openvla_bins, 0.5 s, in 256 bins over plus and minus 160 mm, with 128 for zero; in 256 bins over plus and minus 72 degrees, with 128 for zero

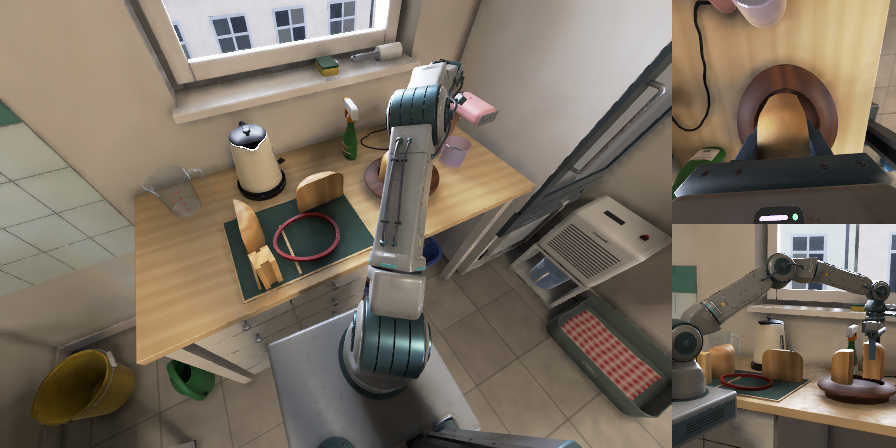R 298 -269 872, 0 59 80, 43 73 -53, 53. Base. Head -22 53. Camera 696, 0 -60 -80

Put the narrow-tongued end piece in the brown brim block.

130 138 140 128 128 128 100 128 128 128 128 128
